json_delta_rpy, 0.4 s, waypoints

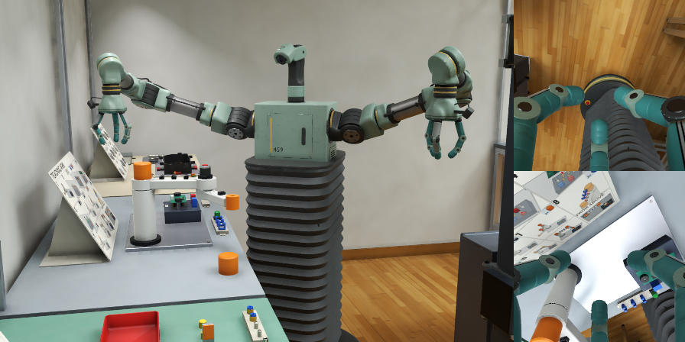R 420 -520 298, 0 0 -100, -81 59 0, 62, tips 0 -39 146, 33 19 146, -34 19 146. L 420 518 298, 0 0 -100, 95 -31 0, 34, tips 0 25 147, 22 -13 147, -21 -12 147. Base. Camera 1972 537 522, -93 -33 -18, -33 94 -1

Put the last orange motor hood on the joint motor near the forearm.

{"right": {"position": {"x": 0.2, "y": -0.2, "z": -0.2}, "thumb": {"thumb_x": 0.0, "thumb_y": -0.1, "thumb_z": 0.0}, "index": {"index_x": -0.5, "index_y": 0.0, "index_z": -0.1}, "middle": {"middle_x": 0.1, "middle_y": -0.1, "middle_z": 0.0}}, "left": {"position": {"x": 0.3, "y": -0.2, "z": 0.0}, "thumb": {"thumb_x": 0.0, "thumb_y": 0.9, "thumb_z": 0.6}, "index": {"index_x": 0.0, "index_y": 0.1, "index_z": 0.0}, "middle": {"middle_x": -0.1, "middle_y": 0.4, "middle_z": -0.4}}, "base": {"forward": 13.3, "left": 24.2, "turn_left": -5.8}}
